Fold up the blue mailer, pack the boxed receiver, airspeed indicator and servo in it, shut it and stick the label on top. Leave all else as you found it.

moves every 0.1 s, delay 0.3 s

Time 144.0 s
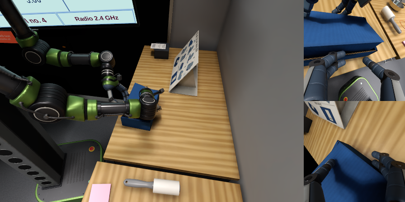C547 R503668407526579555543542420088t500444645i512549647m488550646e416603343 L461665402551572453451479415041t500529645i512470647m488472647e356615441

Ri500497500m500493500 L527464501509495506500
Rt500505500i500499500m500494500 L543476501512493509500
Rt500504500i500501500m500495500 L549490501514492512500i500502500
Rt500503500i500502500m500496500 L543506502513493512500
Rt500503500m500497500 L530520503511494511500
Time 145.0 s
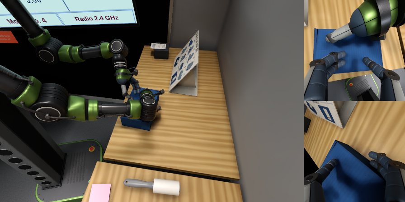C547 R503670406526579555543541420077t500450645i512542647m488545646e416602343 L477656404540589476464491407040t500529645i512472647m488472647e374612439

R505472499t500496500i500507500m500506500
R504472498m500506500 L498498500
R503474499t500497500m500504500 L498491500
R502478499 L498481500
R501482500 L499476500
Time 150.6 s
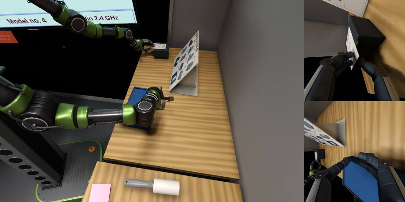C547 R512653394533574558497563422020t500481646i512518647m488518646e408607337 L500668548587531538472595487000t500508646i512490647m488490647e397593480

Lt500489494i500507496m500506496
L499499499t500489494i500508496m500508496
Lt500490495
hold
hold
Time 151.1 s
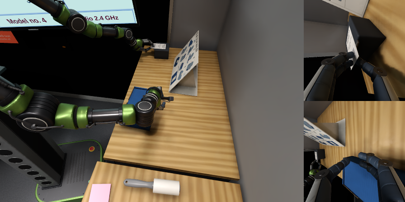C547 R512653394533574558497563422020t500481646i512518647m488518646e408607337 L500668548587531538472595488000t500506645i512492646m488491646e397593480

hold
R501492489 L494485498
R503485479 L490471495
R505476467 L487457484
R505472462 L487451471501500500500
R505471460 L494458454502501500500
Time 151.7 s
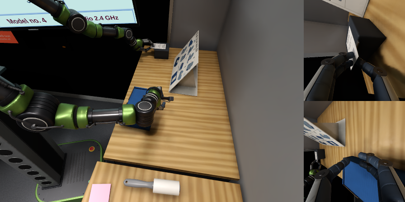C547 R512652394533574558497563422020t500481646i512518647m488518646e408607337 L500667548587531538472595487000t500505645i512492646m488491646e397594480

R505475465 L500470441502501501500
R504483476 L506482433
L507488430501501501500
L507491430501502502500
L505492430502502502500t500496499i500505498m500505498
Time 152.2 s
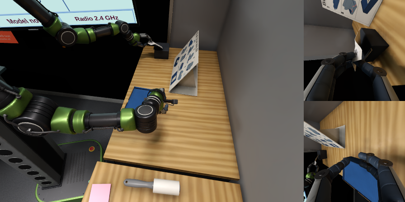C547 R514641379533574558497563422020t500481646i512518647m488518646e409607332 L497651533587532538470595489000t500504644i512492646m488493646e383607463

L502492430502502502500
L499492429501502502500
L496490429501502503500
R499499499 L494489430501502504500
L492488431501502504500
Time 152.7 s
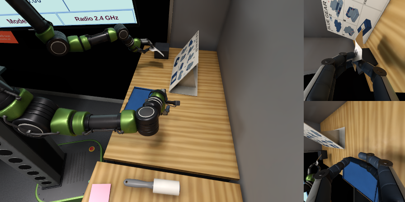C547 R515640377533574558497563422020t500481646i512518647m488518646e409607331 L499648505587534537467594491000t500504645i512492646m488493646e376612451

L490488431501502504500t500494497i500506498
L489488431500501504500t500495498i500505498
L488489431500501505500
L488490431501502505500t500494497i500506497m500506497
L488491431501502505500t500493496i500507497m500507497
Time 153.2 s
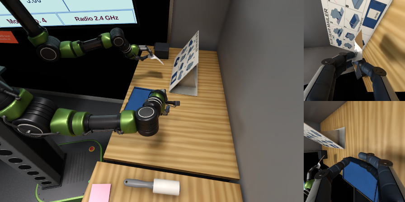C547 R515640376533574558497563422020t500481646i512518647m488518646e409607331 L496644479586538535462592493000t500504645i512492646m488493646e370613445

L489492430501502504500t500492496
L490494430501502504500
L491495430500502504500t500494498i500506498m500505498
L491496430500502504500t500496498i500505498m500504498
L490497431500502504500
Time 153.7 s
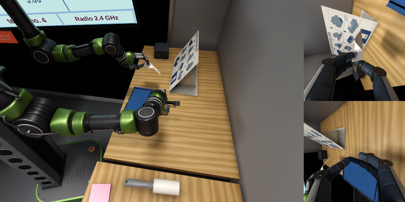C547 R515640376533574558497563422020t500481646i512518647m488518646e409607331 L491640448583543534456589495000t500504644i512493646m488493645e367614439

L489498431500502504500t500495498
L488498432499503503500m500504499
L488498433499503503500
L488498439498503503500
L490498448
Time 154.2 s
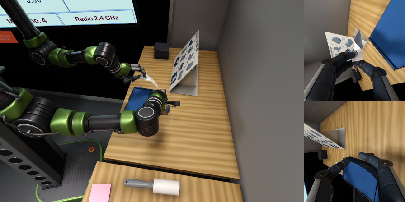C547 R515640376533574558497563422020t500481646i512518647m488518646e409607331 L487639423582547533451587497000t500504645i512493646m488493645e370613434

L492499466499501502500
hold
hold
hold
hold
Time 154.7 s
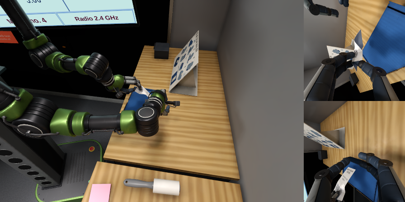C547 R515640376533574558497563422020t500481646i512518647m488518646e409607331 L483639399581550530448585497000t500504645i512493646m488493646e374612427

hold
hold
hold
R498499501
hold
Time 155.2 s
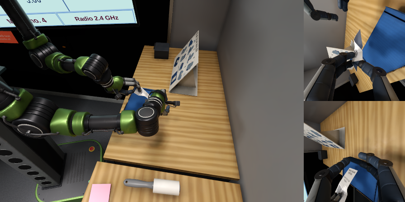C547 R515640376533574558497563422020t500481646i512518647m488518646e409607331 L482639398581551530447585497000t500504645i512493646m488493646e374611426

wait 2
R499499501 L499509500
L499519500500500501500
L496526501500500503500
R498500502 L492528502501500504500
R491505510 L487527504501500505500
R483512521 L483527504501500506500
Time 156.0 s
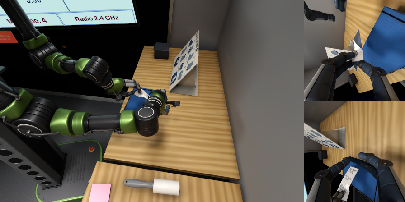C547 R515640376533574558497563422020t500481646i512518647m488518646e409607331 L482643398580552530446584497000t500504645i512493646m488493646e374611426

R474519532 L483526504501500507500
R468525539 L485527503501500508500
R465528542 L489526503502500509500
R465530541 L493525502502500510500
R470533532 L496517501
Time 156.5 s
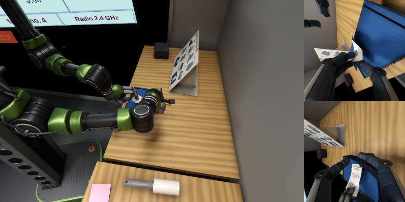C547 R509645385533574558497563422020t500481646i512518647m488518646e403609334 L477655399575558531439580499000t500504645i512493646m488493646e372612427

R476535521
R484532511
R490526505
R494516502
R497508501 Li500507497m500506497
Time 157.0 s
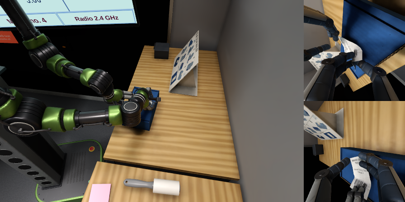C547 R498659397533574558497563422020t500481646i512518647m488518646e395612336 L475662399570564532433574500000t500504645i512492646m488493646e374611426

Lt500496498i500506497m500505497
Rm500504502
Rm500505502 Li500506497
Rm500506503 Lt500494497i500507497m500507497
R498497498m500507503 Li500508497
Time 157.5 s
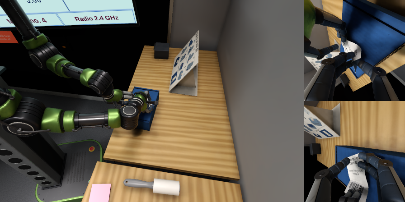C547 R497663397533574558497563422018t500481646i512518647m488514645e395612337 L475662399570564532433574500000t500504645i512493646m488493646e374611426

R498490492m500508503 Lt500495498i500506498m500506498
R497487481m500508503 Lt500497499i500505498m500505498
R496487468m500506502
R495493461m500500499
R494500462m500497499
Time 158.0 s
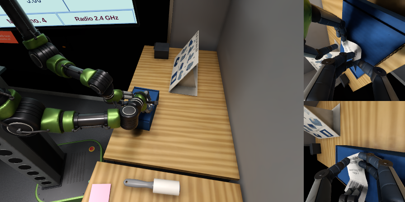C547 R496661396533574558497563422020t500481646i512518647m488519647e394612336 L475662399570564532433574500000t500504645i512493646m488493645e374611426

R495505471 L500496500500500499500
R497511482m500498499 L503490500499500496500
R498512492 L506483500499500494500
L508478499498500492500
L509476499498500492500
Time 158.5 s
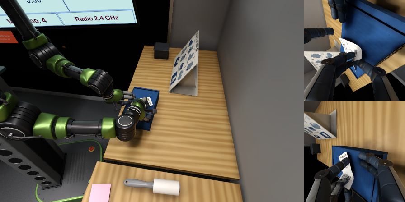C547 R495661382533574559497563422020t500481646i512518647m488519647e391613333 L475661399571563532433575500000t500504645i512493646m488494645e374611427

L510476498499500492500
L512477498499500493500
R499501501 L514477497499500494500
Rm500504502 L513477497499500495500
L510476498499500495500
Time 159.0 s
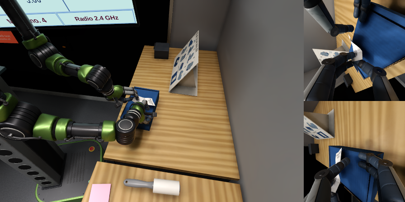C547 R495663381533574558497563422019t500481646i512518647m488516646e391613333 L480652398577556531442581498000t500504645i512493645m488494645e374612427

R504496500m500505502 L506475499499500496500
R512488498 L503474500
R525481496m500506502 L499478501500503498500
R539478493m500502500 L497486500500509499500
R543479498m500499499 L494494500500514499500
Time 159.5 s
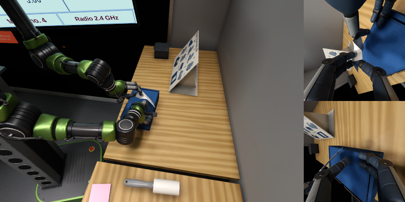C547 R496662381533574558497563422020t500481646i512518647m488518647e392613333 L484642397580552530446584497000t500504645i512493645m488494645e375611426

R539478510m500498499 L494498500500518500500
R528479520 L493499501500519500500
R518480525m500499500 L493499501500519500500
R510485521 L493499501500519499500
R504491514 L493499500500519499500
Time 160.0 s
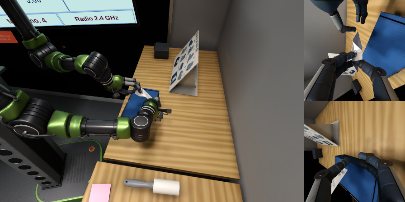C547 R511654382533574559497563422020t500481646i512518647m488519647e407608333 L483639397584551515447585506000t500504645i512493645m488494645e371613429

L495499501500516499500
L496499500
L498500500500505500500
hold
hold
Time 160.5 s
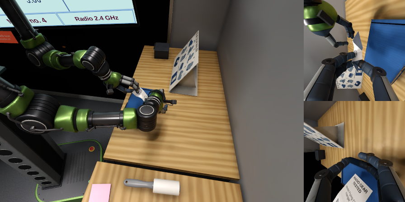C547 R514650387533574558497563422020t500481646i512518647m488518647e410607335 L481639397586551495451585518000t500504645i512493645m488494645e366614433

hold
L499509500500500501500
L498518501
L496526503501500502500
R497499502 L493528505502500503500
R489502510 L489527508504500504500
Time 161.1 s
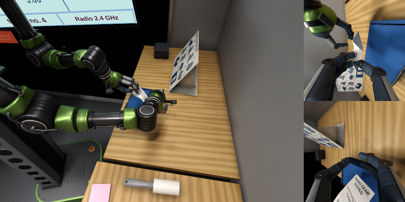C547 R514650387533574558497563422020t500481646i512518647m488518647e410607335 L481639396586551493451585519000t500504645i512493645m488494645e365614434

R479505519 L486526510504501505500
R470508524 L486526510505501506500t500496498m500503499
R466509524 L488527509505500507500
R468508519 L491527506506500507500
R474507512 L494525504506500507500
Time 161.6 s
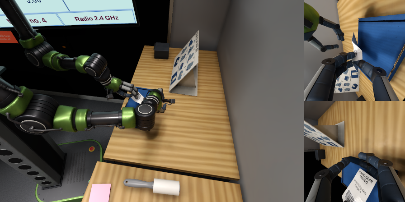C547 R511651391533574558497563422020t500481646i512518647m488518647e405609336 L478651399583556495447581523000t500504645i512493645m488494645e363615435

R483505506 L497517502504500506500
hold
hold
L498501500
Lt500495498i500506497m500505498
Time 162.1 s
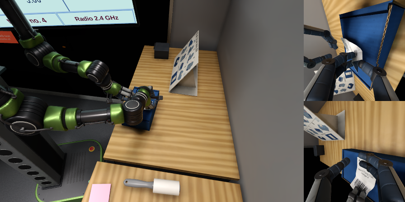C547 R501654397533574558497562422020t500481646i512518647m488518647e397611337 L475661401578563499440575529000t500504645i512493645m488493646e364614434

Lt500494498i500507497
R498500500 L498500500500501500500t500493497i500508496m500506497
R497502500 L498500500500504500500
R496505501 L497500500500506500500t500494497
R494507501 L497499501500507500500i500509496
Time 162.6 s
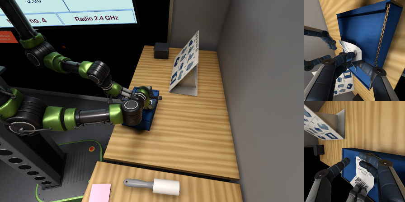C547 R500654397533574558497563422020t500481646i512518647m488518647e396612337 L475662401577564499439574529000t500504645i512493646m488494645e365614434

R493510501 L497499501500506500500
R492512501 Lt500495498i500508497m500505498
R493513502 Lt500497499i500506498m500503499
R494513502
R496512501
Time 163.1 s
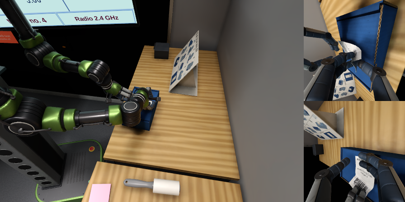C547 R499657397533574558497563422020t500481646i512518647m488518647e395612336 L474662401576564494441574533000t500504644i512493646m488494645e363614435

R497511500
R498508500
Lt500495498m500506498
Lt500494497i500506497m500508497
Rm500506502 Li500507497m500509496
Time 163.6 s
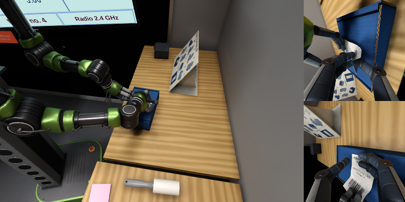C547 R497662397533574558497563422019t500481646i512518647m488515646e395612336 L474661401576564493441574534000t500504645i512494646m488492646e363614435

R499501501m500507502
hold
Rm500509503 Lt500496498i500505498m500507497
R499503501m500509503 Lt500499499i500502499m500502499
R499505501m500510503 Lt500501500i500499500m500499500
R499507501 Lt500502500i500497500m500498500
R499508501m500512504 Lt500504500i500496500m500497500
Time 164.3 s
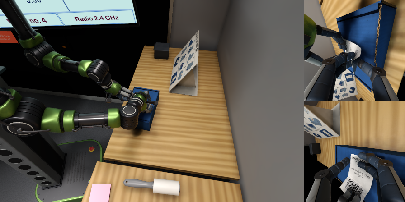C547 R496663397533574558497563422018t500481646i512518647m488514645e395612337 L474661401576564493441574534000t500504644i512494646m488492646e363614435

Rm500513504 Lt500505501i500495500m500496500
Rm500514504 Lt500516501i500490500m500490500
Rm500516504 Lt500517501i500492501m500493501
Rm500517504 Lt500516501
Rm500518505 L497500501t500511500m500499500
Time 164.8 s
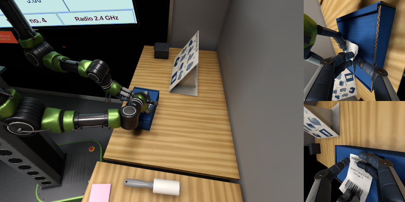C547 R496663397533574558497562422017t500481646i512518647m488513645e395612337 L474661401576564493441574534000t500507644i512490646m488489646e363614435

Rm500519505 L493500502t500506500
Rm500520505 L489500504t500503500
R499506501500500499500m500522505 L484500505t500501500
R499506501m500523505 L480499506t500499500
Rm500525505 L477499506
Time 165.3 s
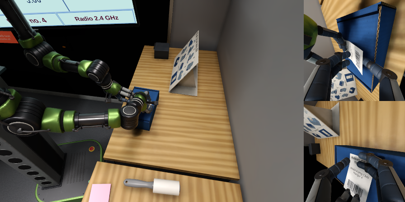C547 R497663397533575558497562422017t500481646i512518647m488512645e395612337 L474662401577564493442574534025t500525645i512483646m488482646e363615435

Rm500526505 L471499507497499503500t500499500
Rm500527505 L464500507493498504500t500498500
R499503499m500528505 L464507507488497506500t500496500
R499500499m500529505 L466517506486497507500
Rm500530505 L478527504487497507500
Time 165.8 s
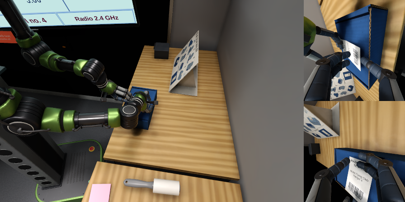C547 R496663398533575558497562422017t500481646i512518647m488512645e395612337 L467661403576564492441574533024t500523645i512482646m488482646e357615438

R498501499m500530505 L492534501490498505500
R492503500m500528504 L505532498
R484504501 L512525496497499502500
R476505502m500526503 L510514497
R470505504 L506506498m500498501
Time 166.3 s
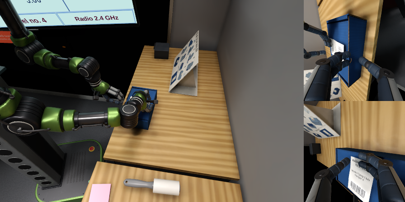C547 R496662398533574558497562422020t500481646i512518647m488518647e394612337 L456670405571569484433572518020t500519645i512482646m488482646e349616442

R467506506m500523503 Li500496501
R467507507m500521503 Lm500496502
R468507507m500519503 Li500495502m500495502
R467508507m500518503 Li500495502m500494502
R468508507m500516503 Li500494502
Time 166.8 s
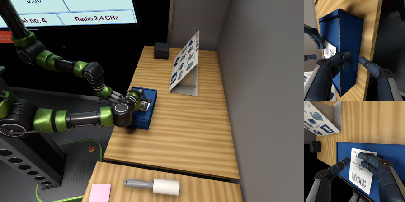C547 R488661400534574558498562422023t500481646i512518647m488523648e385614335 L458675405570569483433572516017t500519645i512485646m488485645e351615441

R472507506m500515503 Lm500494502
R480506504m500514503 Lm500493502
Rm500513503 Li500494501
Rm500512502 Li500493502m500493502
Rm500511502 Lm500492502
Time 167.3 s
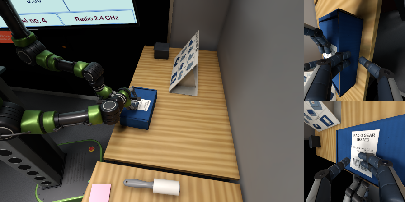C547 R477662402534574557497562421022t500481646i512518647m488523648e376615334 L458675405570569483433572516018t500519645i512484646m488484646e350616441

Rm500510502
Rm500510502 L505500499
Rm500509502
Rm500508502 Li500494501m500493502
Rm500508502
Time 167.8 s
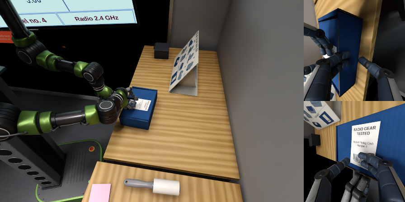C547 R475662403534574558498562422022t500481646i512518647m488522648e374615333 L458675405570569483432572516019t500519645i512483647m488483646e351616441

R498502500t500496500i500504500m500512501 L503499499t500504500i500489501m500488502
R498494500t500487500i500513500m500522500 L497494502t500513500i500479500m500478501
R498483498t500486500i500515500m500527499 L491488506t500514500i500475500m500474500
R496471490t500489500m500526499 L487480516i500478499m500476499
R494464478m500518498 L487476525i500486499
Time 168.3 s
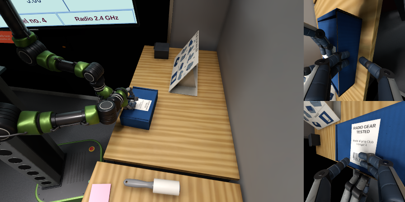C547 R475662403533575558497562422025t500479646i512519647m488522647e374615333 L458676405570570483432572516025t500521645i512479647m488479647e351616441

R490463464m500499500 L491472536i500501500m500502500
R488467452m500488500 L496469542i500509500m500510500
R487472447m500486500 L498469545i500511500m500512500
R487476446m500490500 L500470543i500508500
R488479452 L500474538
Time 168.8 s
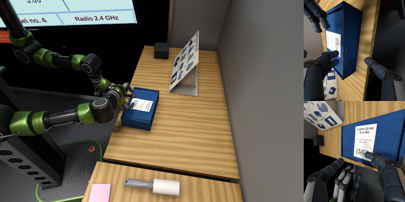C547 R473651395533574558497562422056t500466646i512533647m488546647e370616332 L455667413570570483432572516060t500534645i512457646m488457647e345615442

R490483460 L500479532
R493489474 L500486521
R496494486 L499493511
hold
L499499501
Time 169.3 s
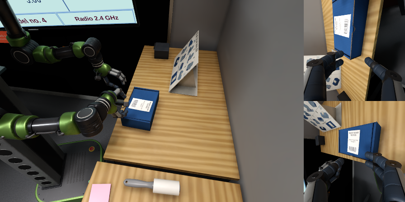C547 R468641375533574558497562422050t500466646i512533647m488533647e362615332 L455656430570570483432572516050t500534645i512467646m488466647e343615441

hold
hold
hold
hold
R500500500
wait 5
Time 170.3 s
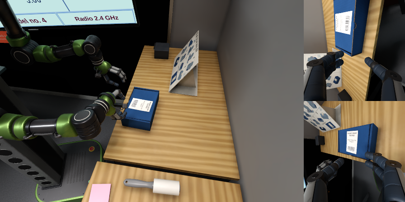C547 R468641374533574558497562422050t500466646i512533647m488533647e362615332 L456655431570570483432572516050t500534645i512467646m488466647e343615441

hold
hold
hold
hold
hold
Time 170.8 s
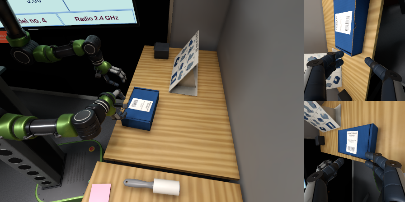C547 R468641374533574558497562422050t500466646i512533647m488533647e363615332 L456655431570570483432572516050t500534645i512467646m488466647e343615441

hold
hold
hold
hold
hold
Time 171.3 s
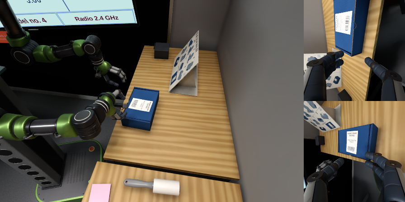C547 R468641374533574558497562422050t500466646i512533647m488533647e363615332 L456655431570570483432572516050t500534645i512467646m488466647e343615441

done
